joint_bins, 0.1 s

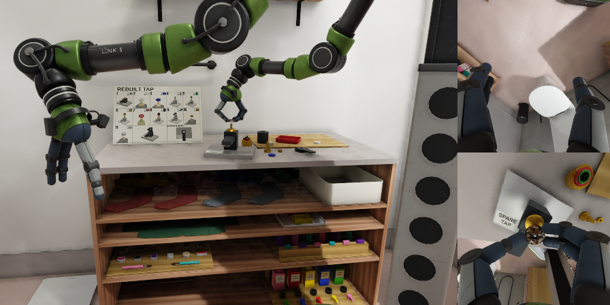R joints 4 22 70 36 -75 112, 634 -195 138, -1 -1 -100, -51 -86 1, 23, tips 0 -20 129, 12 20 130, -12 20 130. L joints 41 32 52 -27 -114 -45, 443 593 129, 0 0 -100, -100 0 0, 126, tips 0 75 145, 12 -74 147, -12 -74 147. Torso joints 782. Base. Camera -142 906 344, 56 -79 -24, -81 -58 1

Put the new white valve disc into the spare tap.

129 127 133 128 125 130 16 128 128 128 128 128 128 128 128 128 128 128 128 128 128 128 255 128 128 128 128 128 128 128 128 128 128 128 128 128
